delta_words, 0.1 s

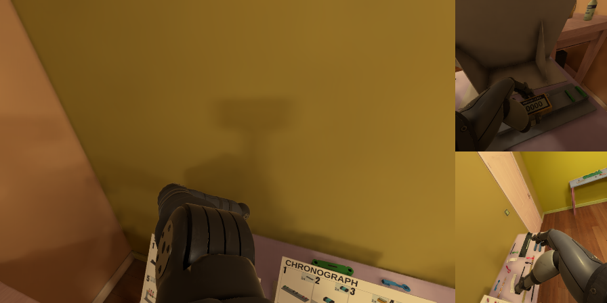R 511 220 -316, 22 50 83, 95 8 -31, 96, tips 15 -12 123, 21 106 124, 4 106 125, -13 107 122, -28 104 102. L -80 761 436, -47 87 15, 30 0 95, 33, tips 17 -23 124, 24 -70 125, 6 -70 125, -10 -42 56, -22 -42 51. Base. Head 77 32. Camera 806, 0 52 85, 100 0 0

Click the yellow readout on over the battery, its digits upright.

R right 0 L up 3 away 1 tipaway 0 close 15t502464486i497520494m499518493r500500500l500500500 B500500500
